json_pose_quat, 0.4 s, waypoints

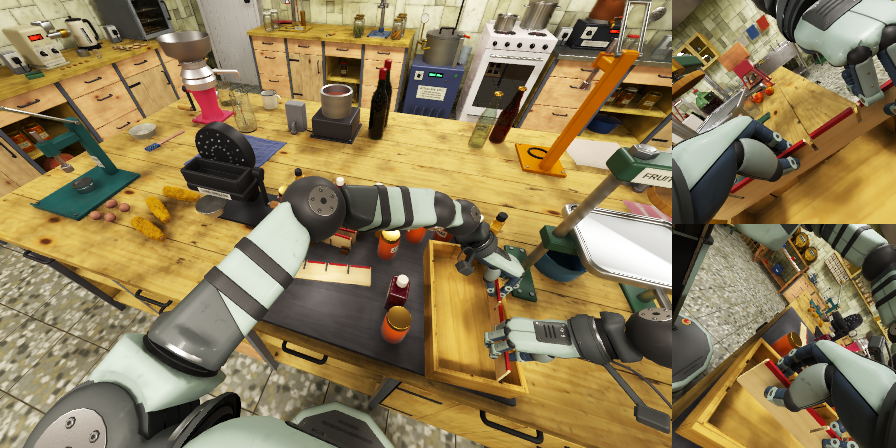R 340 -225 143, 0 10 -99, 1 99 10, 17, tips 13 24 105, 20 53 106, 5 54 105, -8 34 56. L 467 -228 140, -24 -18 -95, -12 98 -16, 0, tips 12 -32 104, 20 -43 106, 5 -44 105, -9 -37 47. Base. Head 18 48. Camera 129 22 631, 63 21 -74, 31 -95 0
{"right": {"position": [0.340, -0.225, 0.143], "rotation": [0.001, -0.006, -0.999, -0.052], "gripper": 0.017, "thumb": [0.013, 0.024, 0.105], "index": [0.020, 0.053, 0.106], "middle": [0.005, 0.054, 0.105], "ring": [-0.008, 0.034, 0.056]}, "left": {"position": [0.467, -0.228, 0.140], "rotation": [0.124, 0.048, -0.987, 0.087], "gripper": 0.000, "thumb": [0.012, -0.032, 0.104], "index": [0.020, -0.043, 0.106], "middle": [0.005, -0.044, 0.105], "ring": [-0.009, -0.037, 0.047]}, "base": [0.000, 0.000, 0.000], "head": [0.316, 0.837]}

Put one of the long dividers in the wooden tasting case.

{"right": {"gripper": 0.003, "thumb": [0.013, 0.031, 0.105], "index": [0.020, 0.043, 0.106], "middle": [0.005, 0.046, 0.105]}, "left": {"position": [0.467, -0.229, 0.140], "gripper": 0.001, "thumb": [0.014, -0.045, 0.100], "index": [0.019, -0.040, 0.105], "middle": [0.005, -0.039, 0.103], "ring": [-0.008, -0.036, 0.047]}}
